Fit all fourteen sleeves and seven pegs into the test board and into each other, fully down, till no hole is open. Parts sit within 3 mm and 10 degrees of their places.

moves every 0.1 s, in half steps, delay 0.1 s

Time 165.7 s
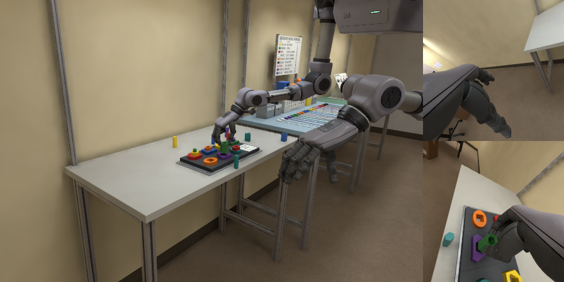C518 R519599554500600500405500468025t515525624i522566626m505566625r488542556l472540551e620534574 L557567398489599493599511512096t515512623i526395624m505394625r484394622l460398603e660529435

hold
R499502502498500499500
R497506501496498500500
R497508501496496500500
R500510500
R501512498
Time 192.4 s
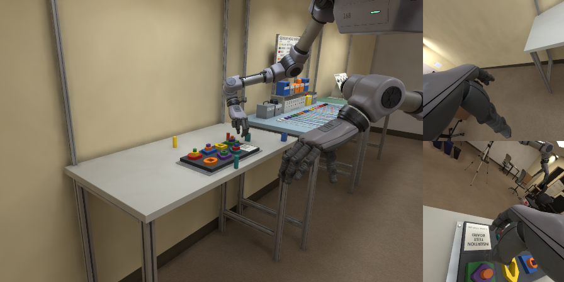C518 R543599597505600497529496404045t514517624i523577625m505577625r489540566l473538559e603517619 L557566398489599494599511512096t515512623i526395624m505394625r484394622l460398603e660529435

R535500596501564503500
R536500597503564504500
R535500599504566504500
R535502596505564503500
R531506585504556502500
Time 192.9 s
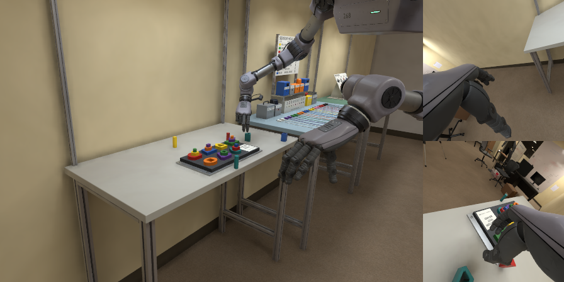C518 R552599621502600498474499404045t514516624i523577625m505577625r489540566l473538559e614498641 L557567398489599494599511512096t515512623i526395624m505394625r484394622l460398603e660529435

R524512568503546504500
R515518546501530503500
R509524522502516501500
R504518506
hold
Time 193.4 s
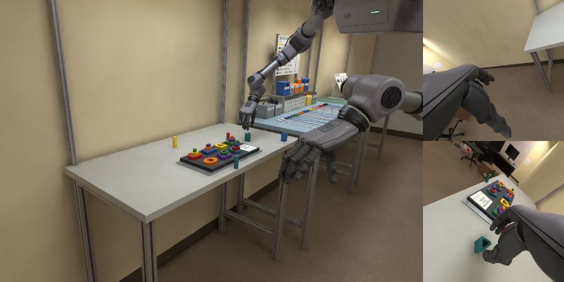C518 R557603636500600500442500419045t514516624i523577625m505577625r489540566l473538559e618492645 L557567398489599494599511512096t515512623i526395624m505394625r484394622l460398603e660529435

R501500503
hold
hold
R500504500
R500510500
R498518499
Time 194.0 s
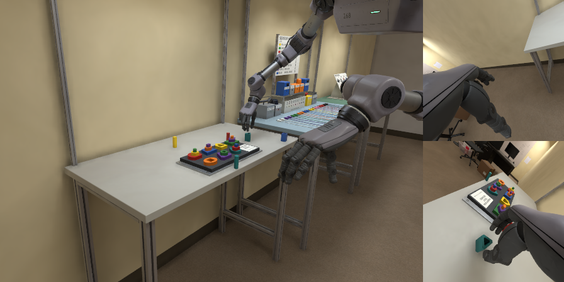C518 R557604637500600500442500419045t514516624i523577625m505577625r489540566l473538559e618493644 L557567398489599493599511512096t515512623i526395624m505394625r484394622l460398603e660529435

R498522499
R500524500
R500524500498498499500
R500520500
R498512499500500500500
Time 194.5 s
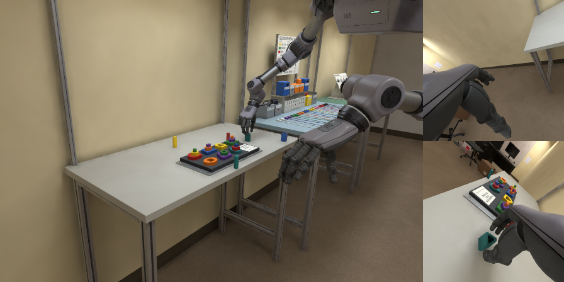C518 R557609637500600500442500419045t514516624i523577625m505577625r489540566l473538559e617499640 L557567398489599493599511512096t515512623i526395624m505394625r484394622l460398603e660529435

R500506500
hold
hold
hold
Rt501504500i500497500m500497500
Rt501505500i500495500m500495500
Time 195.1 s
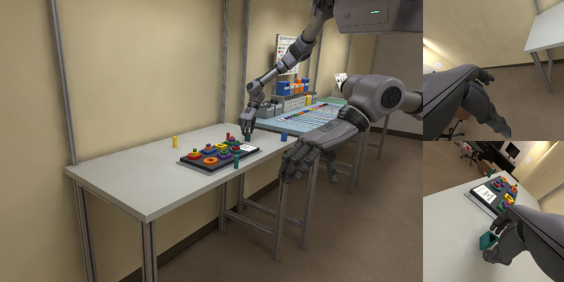C518 R557611637500600500442500419045t514517624i523577625m505577625r489540566l473538559e617501639 L557567398489599493599511512096t515512623i526395624m505394625r484394622l460398603e660529435

Rt500505500i500495500m500495500
Rt500504500i500495500m500495500
Rt500504500i500495500m500495500
Rt500504500i500495500m500495500
Rt500504500i500495500m500495500
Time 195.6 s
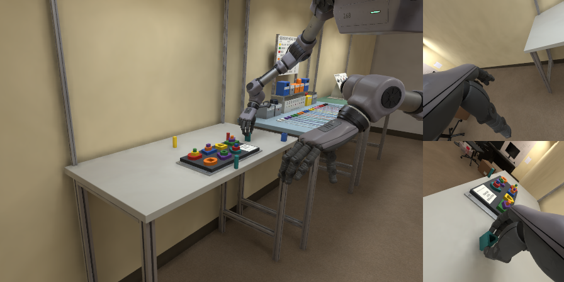C518 R557611637500600500442500419030t515523624i522569625m505569625r489540566l473538559e617501639 L557567398489599493599511512096t515512623i526395624m505394625r484394622l460398603e660529435

Rt500501500i500499500m500499500
Rt501511497i500495498m500496498r500500499l500500499
Rt502522494i499490497m500491496r500500497l500500497
Rt503529490i499486496m500487495
Rt503527491r500500497l500500498
R500492500t503527491i499485496m500486495r500500497l500500498
R500476500l500500498
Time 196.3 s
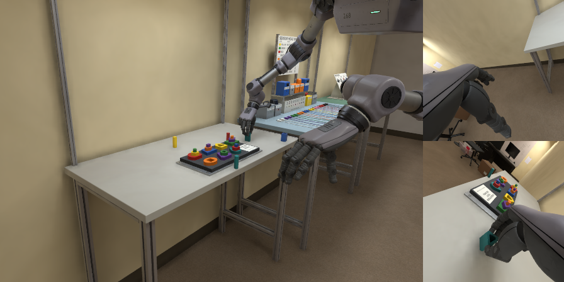C518 R557611637500600500442500419026t515526624i522567625m505567625r489540563l473538556e617501639 L557567398489599493599511512096t515512623i526395624m505394625r484394622l460398603e660529435

R494454495500502500500r500500497l500500498
R484434483500508500500
R468430461500514500500r500501497l500501498
R452440440500520500500
R440454423497526501500
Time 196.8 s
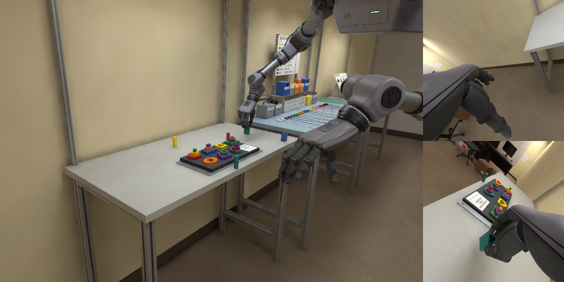C518 R554599633501600500438501422026t515526624i522566625m505566625r488541558l473538554e617488647 L557567398489599494599511512096t515512623i526395624m505394625r484394622l460398603e660529435

R439472420497528501500r500501498l500501498
R440486423499526502500
R434494417499528502500
R425498408501534503500
R423500405502536501500
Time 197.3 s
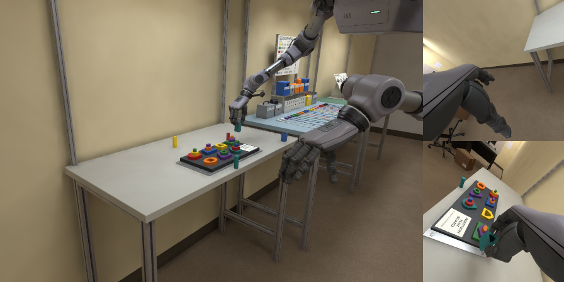C518 R539592614501600499422500438026t515526624i522566625m505566625r488542556l472540551e622497641 L557567398489599493599511512096t515512623i526395624m505394625r484394622l460398603e660529435

R420504401502536501500
R428512412500532500500
R440526427500528500500
R462534452502518501500
R480536472502510501500
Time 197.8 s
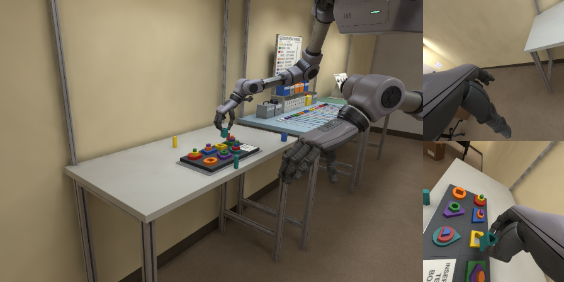C518 R520594591500600499407500463026t515526624i522566625m505566625r488542556l472540551e619523613 L557566398489599493599511512096t515512623i526395624m505394625r484394622l460398603e660529435

R496526491
R499514497
hold
hold
hold
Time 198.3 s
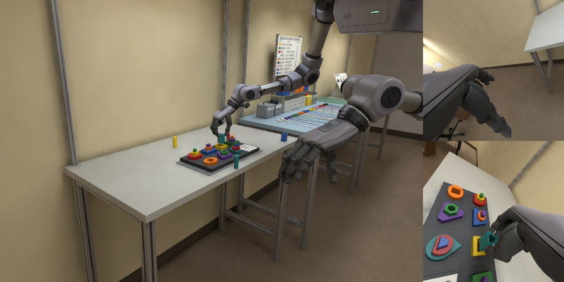C518 R517599587500600500406500467026t515526624i522566625m505566625r488542556l472540551e617527605 L557567398489599493599511512096t515512623i526395624m505394625r484394622l460398603e660529435

hold
hold
R502500501
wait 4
R497504501499498497500
R497508501497496496500
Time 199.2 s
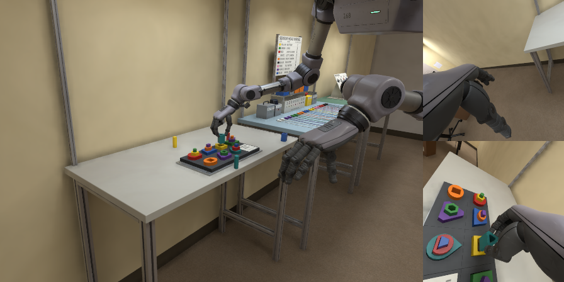C518 R518599588500600500406500467026t515526624i522566625m505566625r488542556l472540551e617527605 L557567398489599493599511512096t515512623i526395624m505394625r484394622l460398603e660529435

R497510501
R500512500
R500512500
R498512499
R498510499
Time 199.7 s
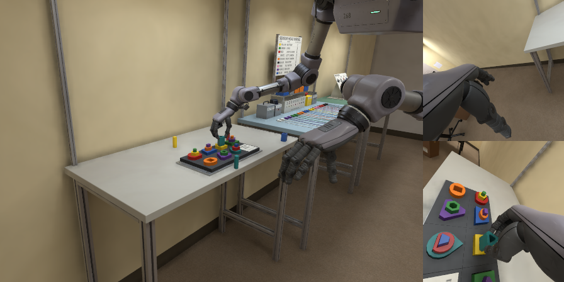C518 R517602588501600499406501465026t515526624i522566625m505566625r488542556l472540551e616527604 L557567398489599493599511512096t515512623i526395624m505394625r484394622l460398603e660529435

R500512500
R502512501
R500510500
R500512500
R500512500
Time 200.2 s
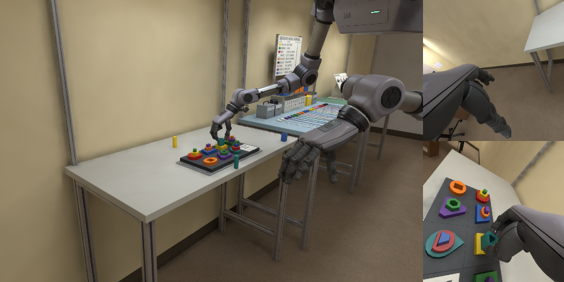C518 R517605588501600499406501465026t515526624i522566625m505566625r488542556l472540551e615528603 L557567398489599493599511512096t515512623i526395624m505394625r484394622l460398603e660529435

R500512500
R500510500
R500512500
R500512500
R500512500
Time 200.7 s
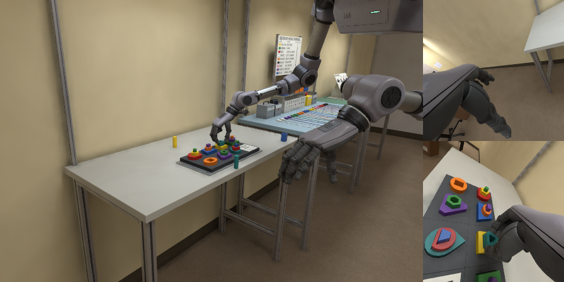C518 R517608588501600499406501465026t515526624i522566625m505566625r488542556l472540551e614529601 L557567398489599493599511512096t515512623i526395624m505394625r484394622l460398603e660529435

R502510501
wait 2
Rt502520494i499490497m500491497r500501500
R500500500t500506499i500497499m500497499r500501500
Rt500499500i500501500m500501500r500499500
Rr500499500
Ri500501500m500501500
Rt500500499i500501500m500501500
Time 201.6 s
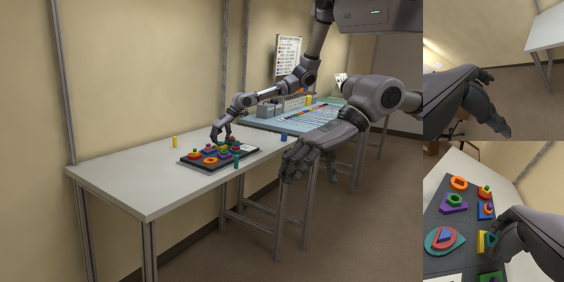C518 R517609588501600499406501465030t515523624i522568625m505568625r488542556l472540551e613529600 L557567398489599493599511512096t515512623i526395624m505394625r484394622l460398603e660529435

Rt500497500i500503500m500503500
R500498500t500493500i501507500m500507500r500499503l500499503
R501488503500502500500t500495500r500499505l500498505
R503474508500506500500t500498500r500498506l501498505
R507460521500516500500i500501500r500499506l500499505
R511454539502526501500r500500505
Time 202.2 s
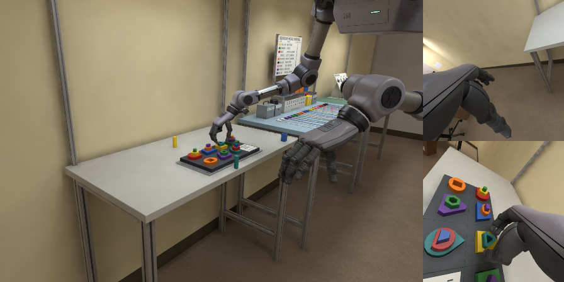C518 R518606589501600499405501468042t515518624i523575625m505575625r489540561l473537556e615528602 L557567398489599494599511512096t515512623i526395624m505394625r484394622l460398603e660529435

R519462559503540504500
R522476572503550504500r500500502l500500501
R525488575502554505500
R522494576502556505500
R525500580502556505500
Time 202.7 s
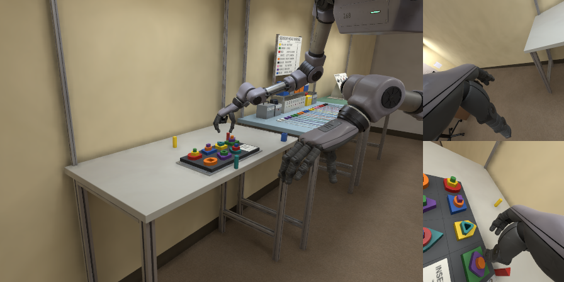C518 R522598605498600500400498507042t515518624i523575625m505575625r489540566l473537559e624524611 L557567398489599494599511512096t515512623i526395624m505394625r484394622l460398603e660529435

R524502577502554505500
R523502570502550505500
R519502556502542505500
R511508539503528504500
R506514523502516501500
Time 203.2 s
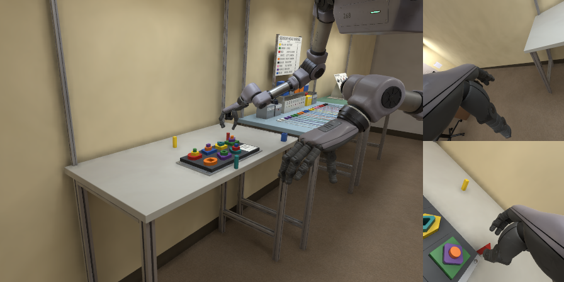C518 R528598622494600503412494547042t515518624i523575625m505575625r489540566l473537559e628521616 L557567398489599494599511512096t515512623i526395624m505394625r484394622l460398603e660529435

R503510508500508500500
R501504503
hold
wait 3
R500504500
R500510500
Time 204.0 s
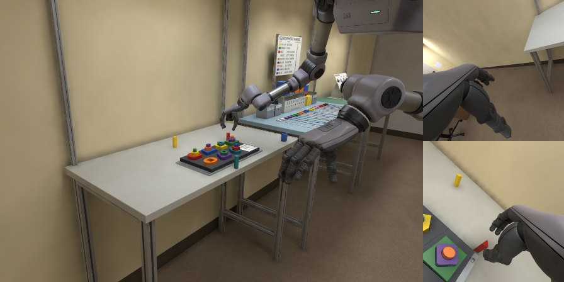C518 R528600624494600503415494551042t515518624i523575625m505575625r489540566l473537559e627522615 L557567398489599493599511512096t515512623i526395624m505394625r484394622l460398603e660529435

R500518500
R499524502
R500524500
R501524498
R501518498
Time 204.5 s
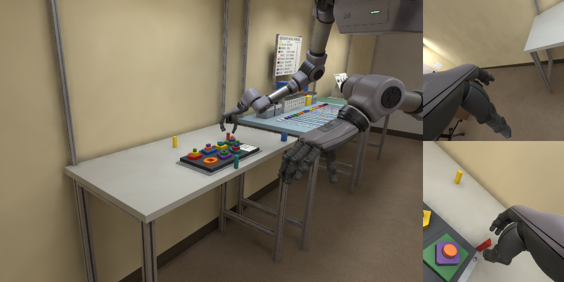C518 R528604625495600503414494551042t515518624i523575625m505575625r489540566l473537559e626523613 L557567398489599493599511512096t515512623i526395624m505394625r484394622l460398603e660529435

R500512500
hold
hold
hold
Rt500503500i500496500m500496500
Rt500505500i500495500m500495500
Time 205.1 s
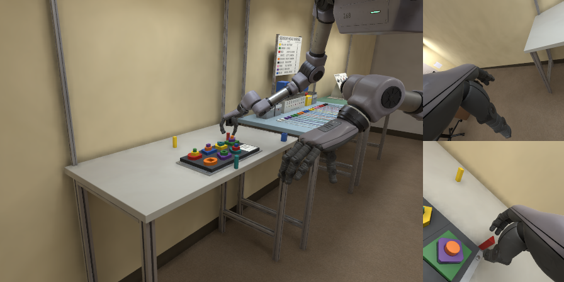C518 R528607624494600503414493551042t515518624i523575625m505575625r489540566l473537559e625524611 L557567398489599493599511512096t515512623i526395624m505394625r484394622l460398603e660529435

Ri500495500m500495500
Rt500504500i500495500m500495500
Rt500504500i500495500m500495500
Ri499495500m500495500
Rt500504500i499495500m500495500
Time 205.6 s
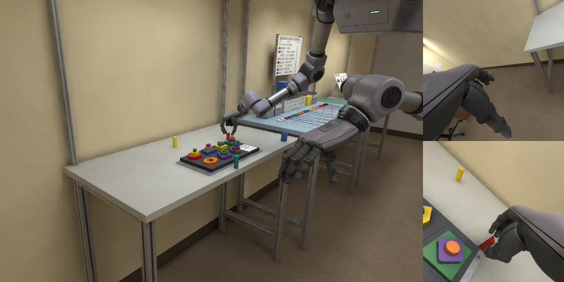C518 R528607624494600503415494551028t515524624i522568625m505567625r489540566l473537559e625524611 L557567398489599493599511512096t515512623i526395624m505394625r484394622l460398603e660529435

Rt500504500i499495500m500495500
Rt500504500i499494500m500495500
Rt500504500i499494500m500495500
Rt500504500i499494500m500495500
Rt500504500i499494500m500495500
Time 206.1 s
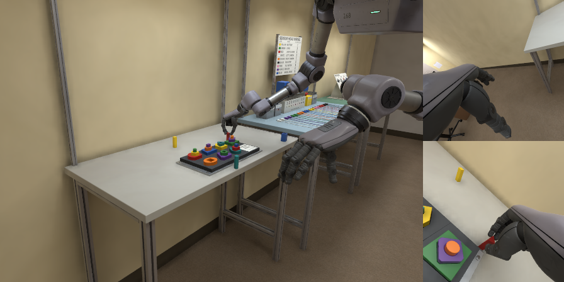C518 R528607624494600503415494551014t515530624i521559626m505560625r489540566l473537559e625524611 L557567398489599493599511512096t515512623i526395624m505394625r484394622l460398603e660529435

Rt500504500i499494500m500494500
Rt500505500m500494500
Rt501506498i500496498m500498498
Rt502517494i499491496m500494496r500500498l500500498
Rt503526489i499487494m500490493r500500497
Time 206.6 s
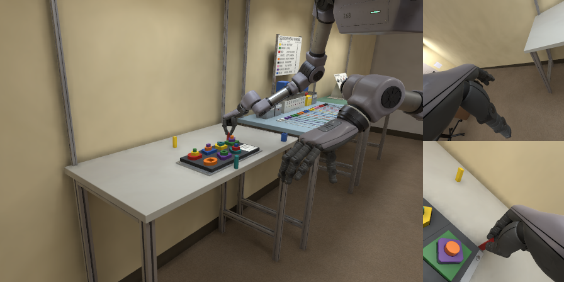C518 R528607624494600503414493551005t515533625i521553626m505554626r489540566l473537559e625524611 L557567398489599493599511512096t515512623i526395624m505394625r484394622l460398603e660529435

Rt503527488i499486493m500488493r500500497l500500497
R498492499t503526489i499484493m500487493r500500497
R498476499r500500497l500500498
R497456492502500501500r500500497l500500498
R493434479501502503500r500500497l500500498
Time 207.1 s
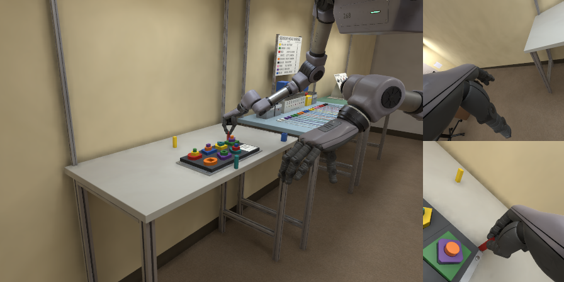C518 R528605624495600503415494552002t515536623i521553625m505554625r489540561l473537556e626524612 L557567398489599493599511512096t515512623i526395624m505394625r484394622l460398603e660529435

R484430452
R475440420502504501500r500501497l500501498
R468460394502506501500
R466480382502506501500
R466494391502506501500r500502499l500501499
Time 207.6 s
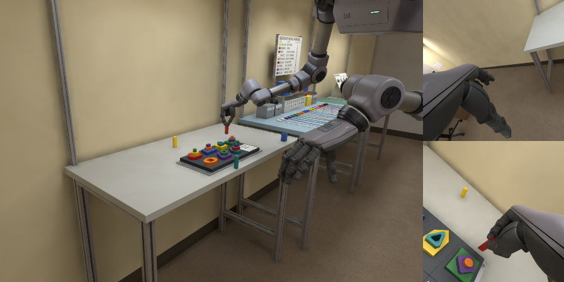C518 R524591610493600505416491554002t515536623i521553626m505554625r488541557l473538553e627526607 L557567398489599493599511512096t515512623i526395624m505394625r484394622l460398603e660529435

R470500404502506501500
R477504426
R486510453l500501499
R493512479
R499506493499500502500
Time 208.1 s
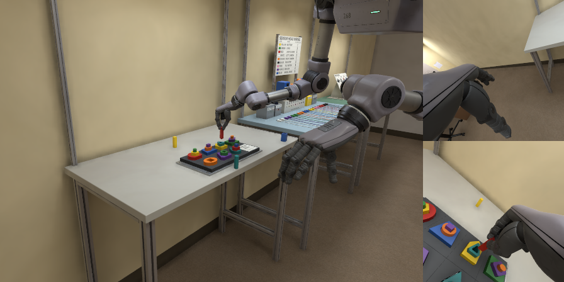C518 R517591588493600506418490557002t515536623i521553626m505554625r488543556l472539551e621533584 L557566398489599493599511512096t515512623i526395624m505394625r484394622l460398603e660529435

hold
hold
hold
R497502501
R497506501499498497500
R497510501
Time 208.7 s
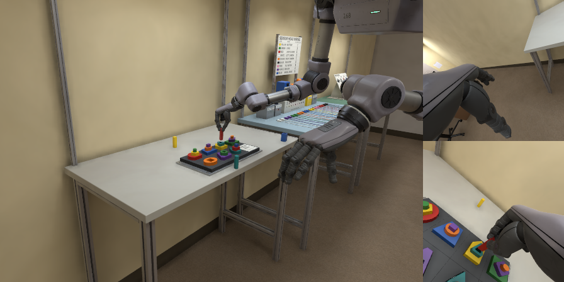C518 R517592587492599506418490557002t515536623i521553626m505554625r488543556l472540551e621534583 L557567398489599493599511512096t515512623i526395624m505394625r484394622l460398603e660529435

R500510500499498497500
R500512500
R500512500
R500510500
R500510500
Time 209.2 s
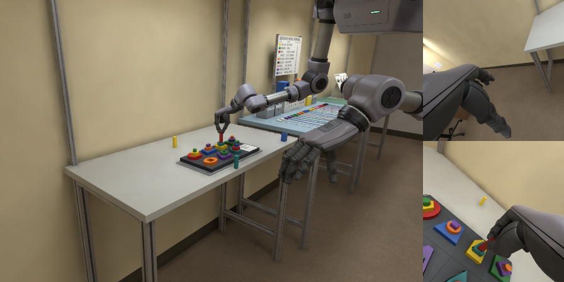C518 R516595587494600505418492556002t515536623i521553626m505554625r488543556l472540551e620534583 L557567398489599493599511512096t515512623i526395624m505394625r484394622l460398603e660529435

R500512500
R500512500
R500512500
R500512500
R500512500
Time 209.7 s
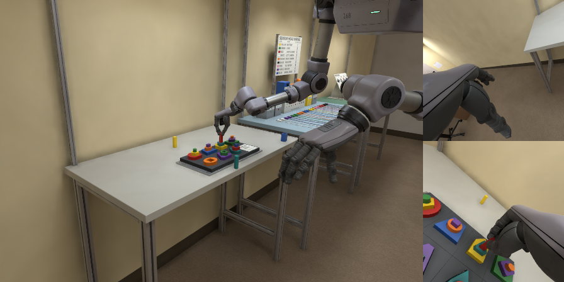C518 R516597587494600505418492556002t515536623i521553626m505554625r488543556l472540551e619534582 L557567398489599493599511512096t515512623i526395624m505394625r484394622l460398603e660529435

R500510500
R500510500
R500510500
R500512500
R500512500
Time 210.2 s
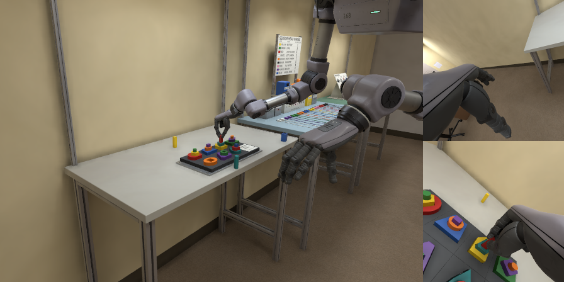C518 R517600587494600505418492556002t515536623i521553626m505554625r488543556l472540551e618534582 L557567398489599493599511512096t515512623i526395624m505394625r484394622l460398603e660529435

R500512500
R500510500
R500512500
R501512498
R501512498
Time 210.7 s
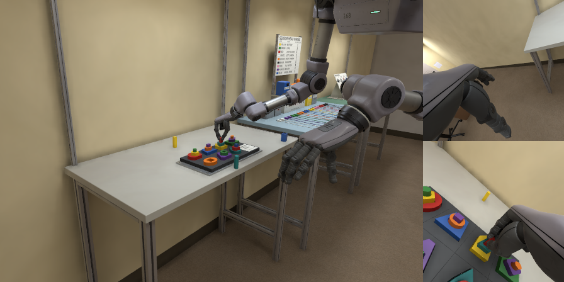C518 R517603587494600505418492556002t515536623i521553626m505554625r488543556l472540551e618534581 L557567398489599493599511512096t515512623i526395624m505394625r484394622l460398603e660529435

R502512501
hold
R500504500
hold
hold
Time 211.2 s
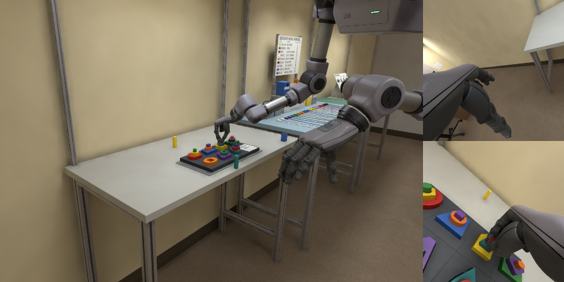C518 R517605587494600505418492556002t515536623i521553626m505554625r488543556l472540551e617534581 L557567398489599493599511512096t515512623i526395624m505394625r484394622l460398603e660529435

Rt502524490
Rt501513496i499492497m500493497
R500498500t501500500i500501500m500499500
Rt500499500m500501500
hold
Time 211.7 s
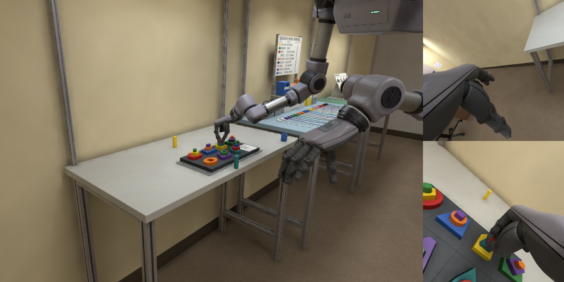C518 R517605587494600505418492556003t515535624i521553626m505554626r488543556l472540551e617534581 L557567398489599493599511512096t515512623i526395624m505394625r484394622l460398603e660529435

Rt500500499i500500499m500501499
Ri500501500m500501500
R500498500t500496500i500505500m500505500
Rt500490501i501513500m500511500r500498505l500499504
R504492502t500489501i501515499m500516499r500499505
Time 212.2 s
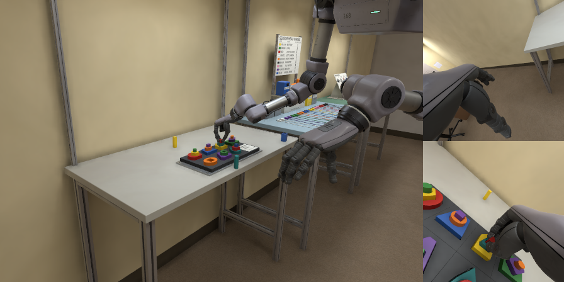C518 R517605587494600505418492556008t515533623i521556626m505557625r488543556l472540551e617534581 L557567398489599493599511512096t515512623i526395624m505394625r484394622l460398603e660529435

R507482504500504500500t500489501i501513500m500513500r500499505l500499505
R522474514500512500500t500491500i501509500m500509500r500499505l500499504
R545472527499522502500r500499505l500499504
R570478542497534501500t500498500m500501500
R592490553497544501500t500501500
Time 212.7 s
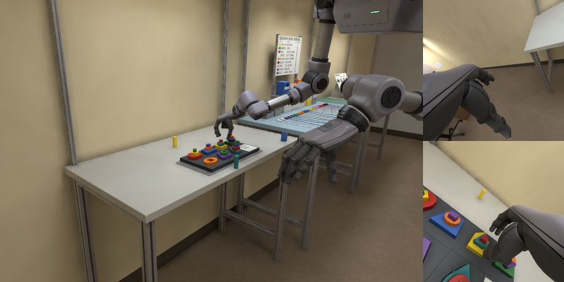C518 R521601589494600505422492562041t515518624i523574625m505575625r489540564l473538558e622534583 L557566398489599494599511512096t515512623i526395624m505394625r484394622l460398603e660529435

R601498558497550501500
R606502560498552499500t500501500
R604500561498552499500
R604500561498550499500
R604500561498550499500
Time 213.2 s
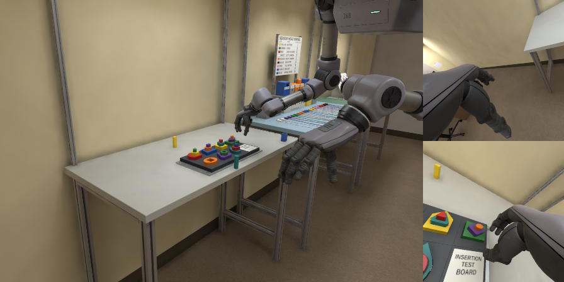C518 R546599604495600505455493589041t515519624i523575625m505575625r489540566l473538559e638530591 L557567398489599494599511512096t515512623i526395624m505394625r484394622l460398603e660529435

R605502562496552498500
R604502561496552498500
R602500560496550498500
R605500562496552498500
R605502562496552498500
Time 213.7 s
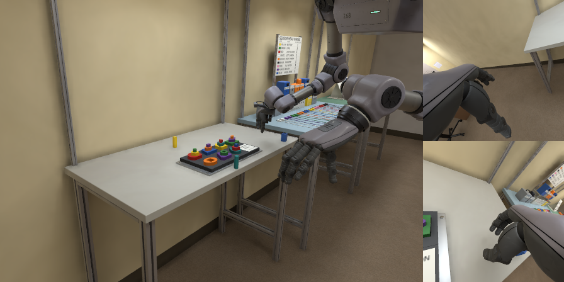C518 R573599619497600504497496600041t515519624i523575625m505575625r489540566l473538559e650522603 L557567398489599494599511512096t515512623i526395624m505394625r484394622l460398603e660529435

R602502560496550498500
R604500559495550497500
R597502556495548497500
R583508549496542498500
R558516536496530498500
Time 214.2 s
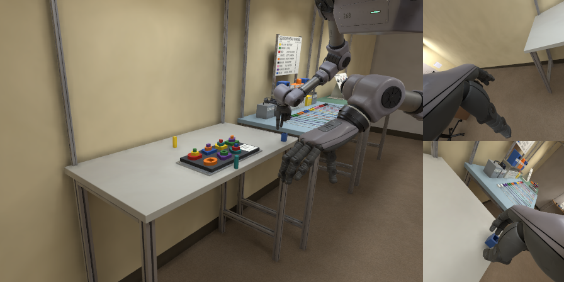C518 R599599634499600501540500592041t515519624i523575625m505575625r489540566l473538559e658508620 L557567398489599494599511512096t515512623i526395624m505394625r484394622l460398603e660529435

R534522522499516497500
R513520509499506497500
R504512500
hold
R500500500500500500500
